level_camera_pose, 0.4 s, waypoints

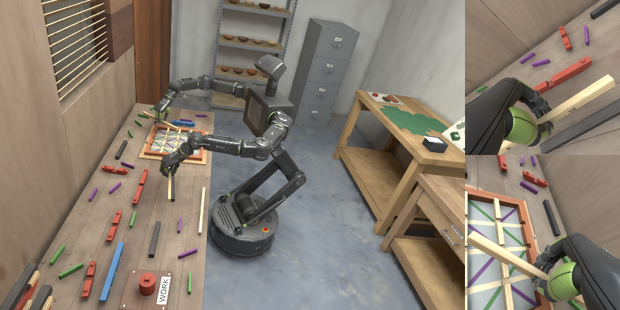R -298 877 1621, -1 100 1, -62 0 -78, 8, tips 15 34 124, 24 56 125, 6 57 125, -10 42 56, -22 42 51. L -167 875 1119, 0 100 1, 99 0 17, 8, tips 16 -35 124, 24 -58 126, 7 -58 125, -10 -43 56, -22 -42 51. Base. Camera 984, 8 54 83, 99 -14 0
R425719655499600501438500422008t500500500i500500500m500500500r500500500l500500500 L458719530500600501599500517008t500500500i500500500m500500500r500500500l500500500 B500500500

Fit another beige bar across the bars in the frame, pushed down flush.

R447720654498600500482500402000t501510497i499495498m500496498r500499501 L458719530500600501599500517000t502491497i499505498m500504498
